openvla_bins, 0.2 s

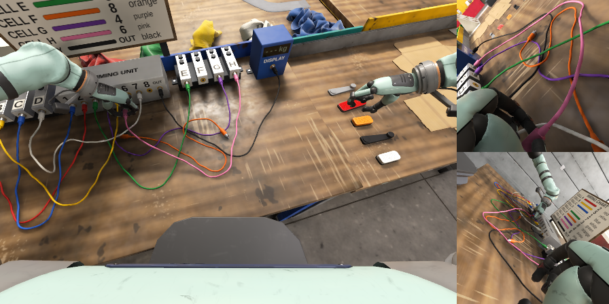R 320 -109 487, -29 40 87, -94 -26 -20, 14, tips 14 21 91, 14 58 92, 5 36 62. L -305 -110 583, -10 47 88, -96 20 -21, 2, tips 16 -28 90, 16 -48 92, 5 -38 52. Base. Head 0 57. Camera 528, 0 -46 -89

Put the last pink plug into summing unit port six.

128 128 128 128 128 128 44 128 128 128 128 128 128 128 128 128 125 115 141 126 128 128 0 128 128 128 128 128 128 128 128 128 128 128 128 128 128
